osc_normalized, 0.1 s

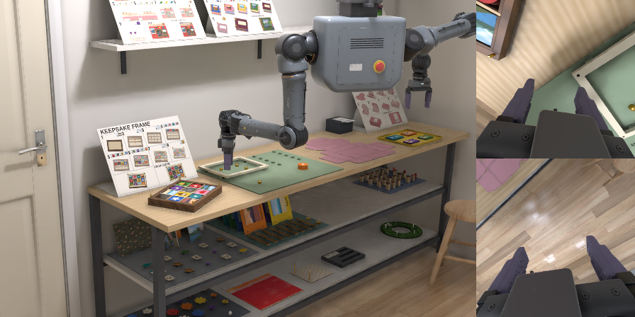R 389 -533 304, 0 0 -100, 0 -100 0, 94. L 347 404 92, 0 0 -100, 93 -38 0, 66. Base. Camera -2229 1108 908, 92 -27 -28, -28 -96 1

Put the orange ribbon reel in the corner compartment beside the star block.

[0.000, 0.000, 0.000, 0.000, 0.000, 0.000, -1.00, 0.052, -0.167, 0.000, 0.000, 0.003, 0.004, -0.40, 0.000, 0.000, 0.000]
